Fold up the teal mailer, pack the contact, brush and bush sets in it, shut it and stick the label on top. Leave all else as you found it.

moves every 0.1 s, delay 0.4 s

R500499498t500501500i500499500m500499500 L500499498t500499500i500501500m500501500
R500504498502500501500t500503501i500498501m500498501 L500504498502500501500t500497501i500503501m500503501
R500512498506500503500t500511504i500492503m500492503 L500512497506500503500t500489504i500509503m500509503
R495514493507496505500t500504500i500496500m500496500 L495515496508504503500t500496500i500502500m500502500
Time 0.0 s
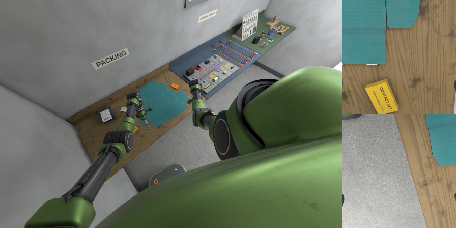C561 R556718389500600500453500589126t500425646i512574647m488574647e545639321 L449708352500600500546500411126t500575645i512426647m488426647e443626284

R488509487506491506500t500502499 L487511496508509502500t500488504i500509503m500509503
R481501481505486506500t500499497i500500498m500500498 L479504496508514501500t500502497i500500498m500500498
R477497478504483505500t500501499i500498499m500498499 L475501496507517500500t500500498i500502499m500502499
R475495477504482505500t500504499i500497499m500497499 L473500496507518500500i500499498m500499498
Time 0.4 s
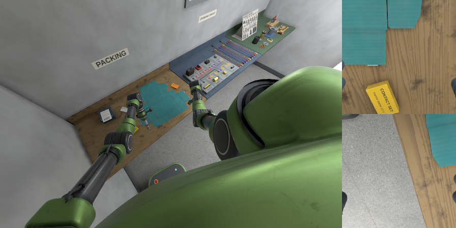C561 R556720389498600503453497588122t500431648i512570648m488570648e545639319 L449711351498600503546503411122t500570647i512430648m488430648e444627283

R475495477503482506500t500505500i500496500m500496500 L474500497506518499500t500498499i500502499m500502499
R476496478503482506500i500496500m500496500 L474500497506518500500t500496499i500503499m500503499
R476496478503481506500t500505500i500495500m500495500 L474500497507518500500t500495500i500504500m500504500
R476496477503481506500t500505500 L474499497507518500500t500496500i500504500m500504500
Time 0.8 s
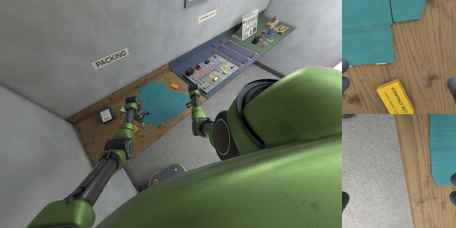C561 R550721384491599508441488580118t500432646i512567647m488567647e544645310 L442713351499599512532512406117t500567646i512434647m488434647e442632278

R476495477503481506500t500505500i500495500m500495500 L474500496507518500500t500495500i500505500m500505500
R475495477503482506500t500505500i500495500m500495500 L474499497506518500500t500495500i500510500m500510500
R475496478503482506500t500505500i500495500m500495500 L473500497506519500500t500495500i500505500m500505500
R475496478503482506500t500505500i500495500m500495500 L473500497507519500500t500495500i500504500m500504500
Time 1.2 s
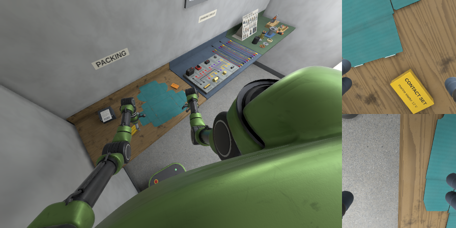C561 R542720377483598509427482566107t500438646i512562647m488562647e542650299 L434713351503598519513519403109t500563645i512437647m488437647e440635274

R476496478503482506500t500505500i500495500m500495500 L473500497507518500500t500494500i500504500m500504500
R476496478503482506500t500505500i500495500m500495500 L474500497507518500500
R477496478504482506500t500505500i500495500m500495500 L474500497506518500500t500494500i500505500m500505500
R476496478504482506500t500505500i500495500m500495500 L474499498506518500500t500495500i500505500m500505500
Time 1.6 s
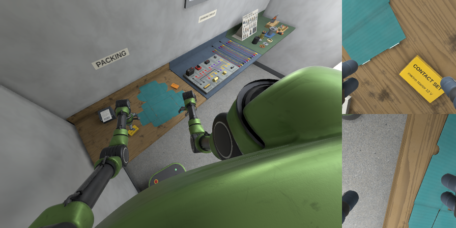C561 R534719370475596507416474548096t500444646i512556647m488556647e541653290 L426713351508597525492526404096t500558646i512445647m488445647e437638271

R476496478503482506500t500506500i500494500m500494500 L474499498507518500500t500494500i500505500m500505500
R476496478503482506500i500495500 L474500497507518499500t500495500i500510500m500510500
R476496479503481506500t500506500i500494500m500494500 L474500497507518499500t500494500i500505500m500505500
R476496478503481506500t500505500i500495500m500495500 L474500497506518500500t500495500i500510500m500510500
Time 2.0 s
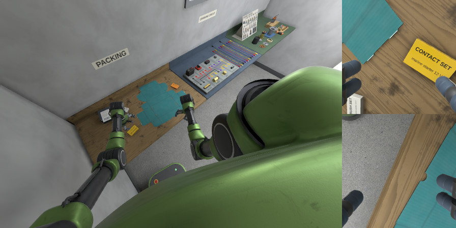C561 R525718364467594505410467529084t500449646i512551647m488551647e541654282 L417713351514594530473533409086t500551645i512449647m488449647e434640267

R476495478503482506500t500506500i500494500m500494500 L474500497506518500500t500494500i500505500m500505500
R476496478503482506500t500505500i500495500m500495500 L474500498507518500500t500495500i500505500m500505500
R476496479503482506500t500506500i500494500m500494500 L474499498507518500500t500494500i500505500m500505500
R476496478503482506500t500505500i500494500m500490500 L474499498507518500500t500495500i500505500m500505500
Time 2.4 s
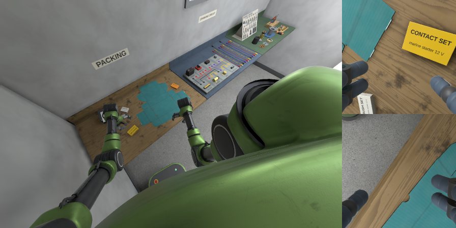C561 R517717357461592501408461509072t500456646i512545647m488545647e542655274 L409713351522592533456540420072t500545645i512456647m488456647e431640265

R476496479503482506500t500506500i500494500m500494500 L474500498507518500500t500494500i500506500m500506500
R476496478503482506500t500505500i500494500m500495500 L474500498507518500500t500495500i500505500m500505500
R476496479503481506500t500506500i500494500m500495500 L474500498507518500500t500494500i500506500m500506500
R476496478503481506500t500505500i500495500m500495500 L474499498506518500500t500495500i500505500m500505500
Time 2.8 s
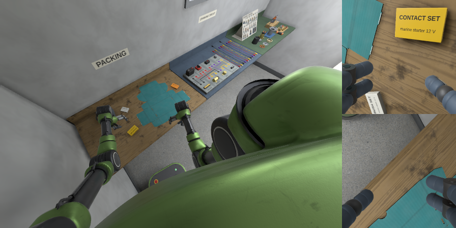C561 R509716351455589495411455489060t500462646i512539647m488539647e543655269 L401713351529589534441545434059t500539646i512463647m488463647e427640264

R476496479503482507500t500505500i500495500m500495500 L474499498506518500500t500495500i500505500m500505500
R481497483503486505500t500505500i500495500m500495500 L479499498505514500500t500495500i500506500m500506500
R489498489502491504500t500504500i500495500m500495500 Lt500496499i500504499m500504499
R495498495t500506499i500496499m500495499 L495499499502504500500t500487496i500510497m500510497
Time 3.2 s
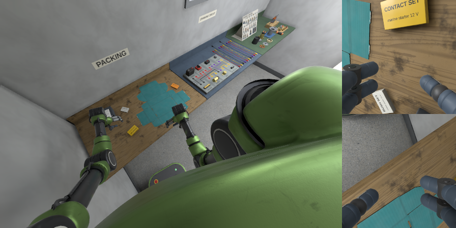C561 R501714344452587488419450469047t500468646i512532647m488532647e545655264 L392714351537586534429550451047t500532646i512469647m488469647e423639264

Rt500513496i500490498m500490498 L499499499t500499500i500501500m500501500
Rt500501500i500499500m500499500 Lt500493499i500506499m500506499
Rt500497501 Lt500504502i500497501m500497501
Ri500503501 Li500498501m500498501
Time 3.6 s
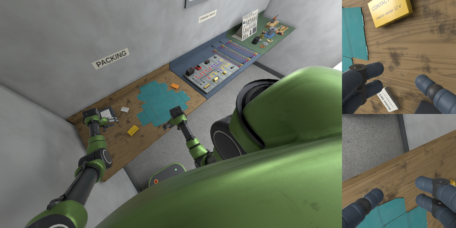C561 R495714339449585483427448456036t500474646i512526647m488526647e547655262 L386714350542584532423553464036t500527645i512475646m488475646e418637265

hold
L501499498
R501499498 L502499498
hold
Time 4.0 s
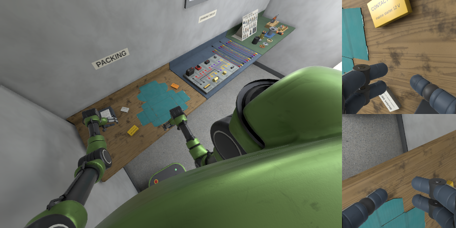C561 R495713339449584483428447455030t500477645i512524646m488523646e547655261 L386713350543584533422553466028t500522645i512478646m488478646e418637265

hold
hold
hold
B501498501
B502491503
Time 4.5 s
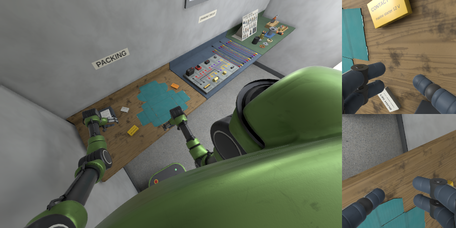C561 R495713338449584483428447455033t500475646i512524646m488524647e547655261 L386713350543584533422553466032t500525645i512476647m488476647e418637265

B505482505
B507472508
B510464510
B512456513
B514449515
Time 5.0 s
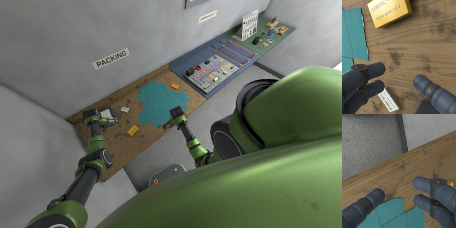C561 R495713339449584483428447455033t500475646i512524646m488524647e548655262 L387714351543584533422553466032t500525645i512476647m488476647e419637266

B515444517
B516440518
B518436519
B519433520
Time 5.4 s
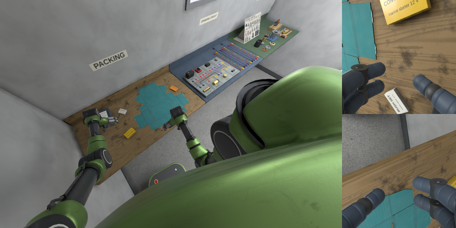C561 R496713339449584483428447455033t500475646i512524646m488524647e548655262 L387713351543584533422553466032t500525645i512476647m488476647e419637266

B519432520
B518433520
B518434519
B517437519
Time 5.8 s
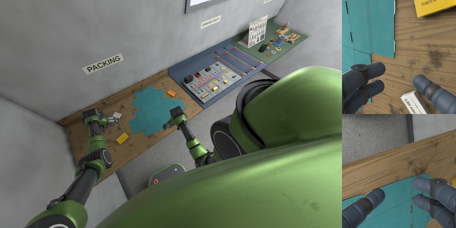C561 R495713339449584483428447455033t500475646i512524646m488524647e547655262 L386713350543584533422553466032t500525645i512476647m488476647e419637265

B516441518
B515447516
B513453514
B511460512
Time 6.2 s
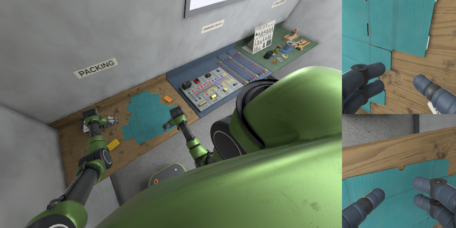C561 R495713338449584483428447455033t500475646i512524646m488524647e546655261 L386713350543584532422553465032t500525645i512476647m488476647e418637264

B509468510
B506476507
B503485504
hold
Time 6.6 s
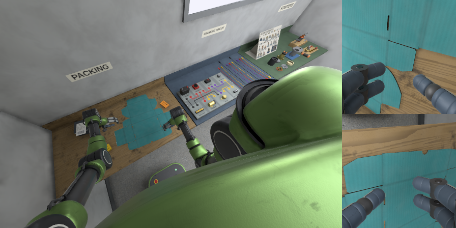C561 R494713338449584483428447455033t500475646i512524646m488524647e546655260 L386713350543585532422552465032t500525645i512476647m488476647e417637264

hold
hold
hold
hold
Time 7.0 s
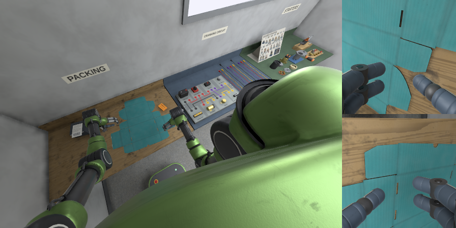C561 R494713338449584483428447455033t500475646i512524646m488524647e546655260 L386713349543585532422552465032t500525645i512476647m488476647e417637263

hold
hold
hold
hold
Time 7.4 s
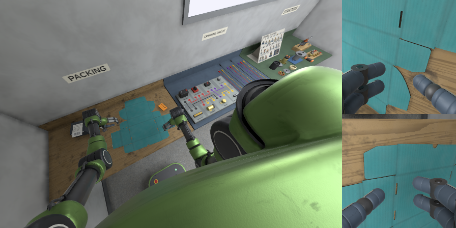C561 R495713339449584483428447455033t500475646i512524646m488524647e548655262 L386713350543584533422553466032t500525645i512476647m488476647e419637265

hold
hold
hold
hold
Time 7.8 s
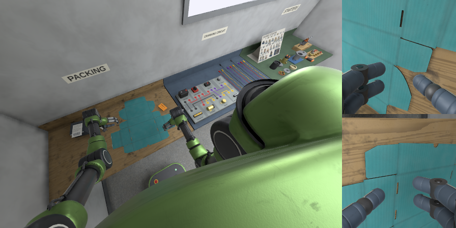C561 R495713338449584483428447455033t500475646i512524646m488524647e547655261 L386713350543584532422553465032t500525645i512476647m488476647e418637264

R501500499 L501500499
R501505499e499506501 L501505499e499505501
R501514499e499515501 L501513499e499513501
R500523499e499523502 L501523499e499521502
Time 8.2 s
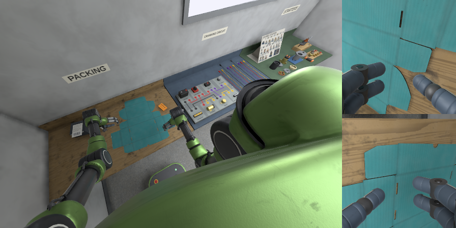C561 R495713338449584483428447455033t500475646i512524646m488524647e547655261 L386713350543584533422553466032t500525645i512476647m488476647e418637265

R500529499e499527502 L500529499e499525502
R500530500e499528502 L500530499e499526502
R500526499e499528501 L500526499e499527501
R501517499e500522501 L501517499e500521500
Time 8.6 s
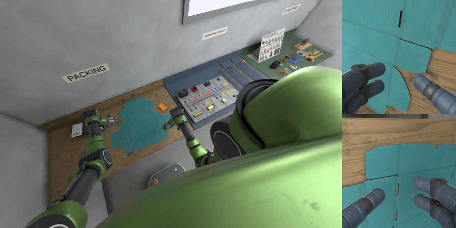C561 R495714338449584483428447455033t500475646i512524646m488524647e547655261 L386714350543584533422553466032t500525645i512476647m488476647e418637265

hold
R501502499
hold
hold
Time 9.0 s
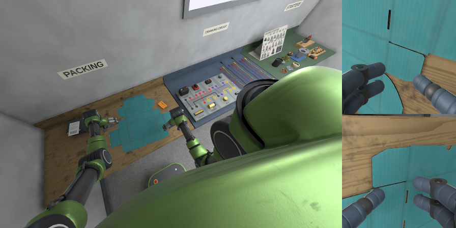C561 R495714338449584483428447455033t500475646i512524646m488524647e547655261 L386714350543584532422553466032t500525645i512476647m488476647e418637265

L500499499
hold
R500503500 L500502500
R500514502 L500513502
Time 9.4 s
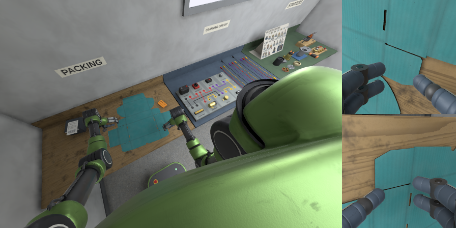C561 R495713338449584483428447455033t500475646i512524646m488524647e547655261 L386713350543584533422553466032t500525645i512476647m488476647e418637265

R500525504 L499524504
R500529504 L499528503
R500525503 L499524502
R500516501 L500515500
hold
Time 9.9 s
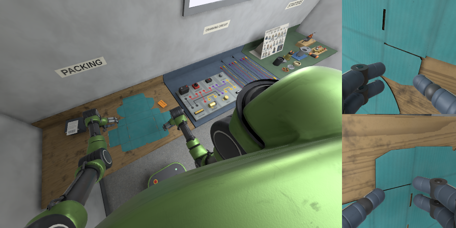C561 R495715339449584483428447455033t500475646i512524646m488524647e547655261 L386715350543584533422553466032t500525645i512476647m488476647e418637266

hold
Rt500496501 Lt500504501
hold
Rt500495501 Lt500505501
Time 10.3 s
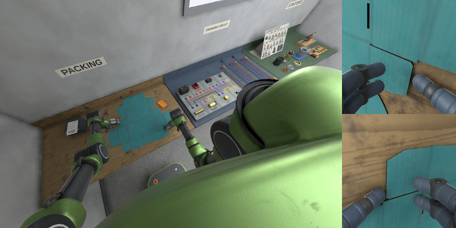C561 R495723340449584483428447455031t500476645i512524646m488524647e546655263 L386723351543584532422553466031t500523645i512476647m488476647e415632270

R495501499t500494502 L506500497t500506502
R489499501t500493502 L511498494
R489498499t500493502 L515498487t500506502
R496498494t500493502 L516499479
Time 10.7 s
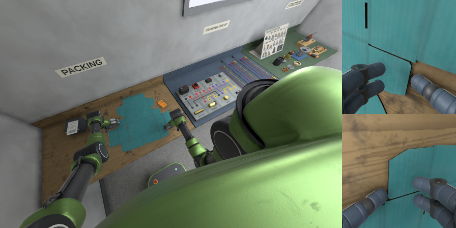C561 R495723341449584483428447455030t500478644i512524646m488524647e546655264 L385723352542585533422552466030t500523644i512476647m488476647e415632271

R506499487500500500500 L517500470t500505501
R513500481t500495501 L518500462
R518501476t500495501 L520500456
R520501474 L522500452
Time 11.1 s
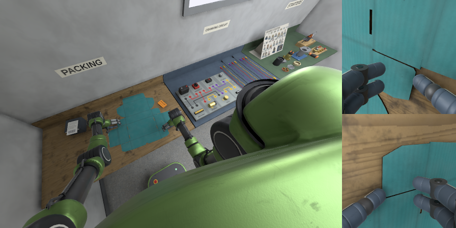C561 R492722341449584483428447455032t500475645i512524646m488524647e545655265 L388722350542585533422552466033t500525646i512476647m488476647e417635268

R520501473t500496501 L522501451
R520501474 L522501452
R518501476 L520501456t500502500
R516501479t500497501 L518501461
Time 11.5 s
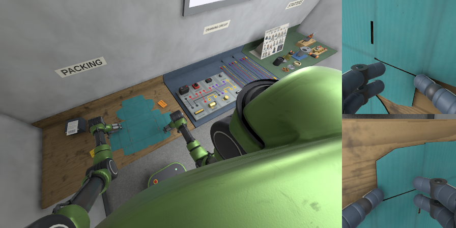C561 R496722335449584483428448455034t500474646i512524646m488524647e548655260 L393722339542585533422552466034t500527646i512476647m488476647e424644255

R512501484 L514501471
L509501482t500501501
Rt500498501
R501501497
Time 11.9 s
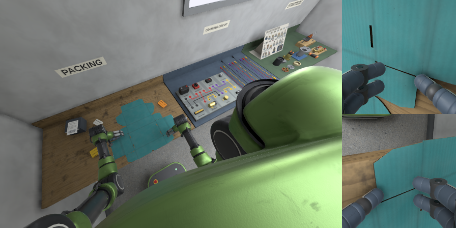C561 R502722328449584484428448455034t500473646i512524646m488524647e551654252 L399722325542585533422552466034t500527646i512476647m488476647e432652240

Rt500498500 Lt500501500
hold
R500499498t500498500 L499500500499499498500t500501500
R499490499 L489497510496498493500
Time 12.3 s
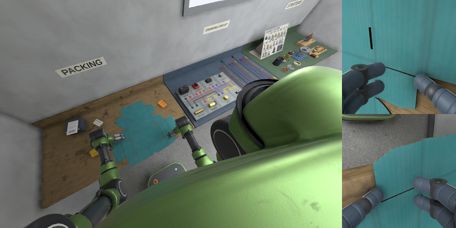C561 R504722326449584484428448455034t500473646i512524646m488524647e552653248 L401722319542585533422552466034t500527646i512476647m488476647e436653234

R494482501 L479495518493497490500
R478481504498500500500t500501500 L478498520494498491500t500501500
R460486507497499499500t500502500 L485504513t500499500
R445493508496499499500 L493506505
